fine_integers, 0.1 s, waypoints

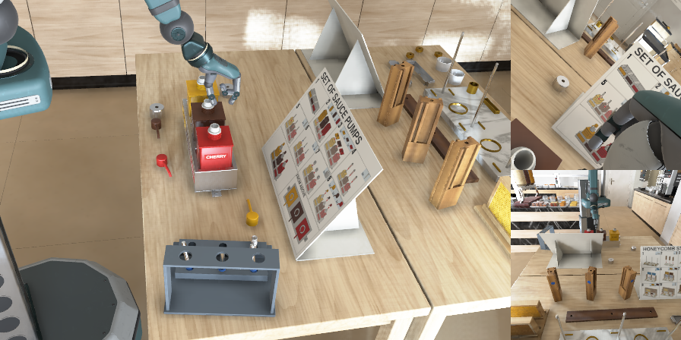R 539 -130 1002, -1 0 -100, 96 -29 -1, 16, tips 15 25 125, 15 69 126, 7 44 73. Base. Camera 24 -1144 1723, 41 65 -64, 88 -48 7
53883,-13021,100238,-25200,-18651,69,1639,1508,2499,12457,1544,6887,12577,659,4390,7284,0,0,0

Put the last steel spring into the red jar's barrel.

55000,-23291,97754,-26785,-16368,96,1673,1515,2470,12460,1506,6852,12574,657,4395,7365,-2,0,-6
